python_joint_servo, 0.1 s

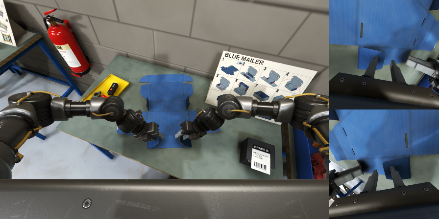R joints 57 33 -96 105 -44 -18 -36, 395 -81 48, -2 50 -87, 2 -87 -50, 36. L joints 57 27 -97 105 -43 -23 -29, 390 35 48, 1 -50 -87, 2 -87 50, 36. Torso joints 862. Base. Head 0 58. Camera 120 0 743, 53 0 -85, 0 -100 0
right.servo_j([0.986, 0.584, -1.668, 1.839, -0.769, -0.311, -0.631])
right.gripper.move(0.036)
left.servo_j([0.992, 0.476, -1.701, 1.831, -0.744, -0.402, -0.511])
left.gripper.move(0.036)
torso.move(0.862)
base.move(0.000, 0.000, 0.000)
head.move(0.001, 1.013)

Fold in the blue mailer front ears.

right.servo_j([0.958, 0.551, -1.674, 1.788, -0.743, -0.316, -0.662])
right.gripper.move(0.035)
left.servo_j([0.964, 0.445, -1.707, 1.774, -0.715, -0.402, -0.548])
left.gripper.move(0.035)
